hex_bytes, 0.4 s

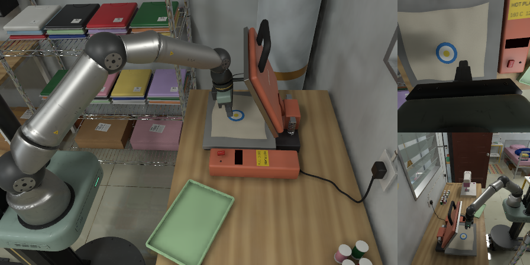R 61 742 829, 16 99 -1, -10 0 -99, 0. Camera 1644, -5 71 70, 100 7 0

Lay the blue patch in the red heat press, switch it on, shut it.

723C807DB800800800FFF
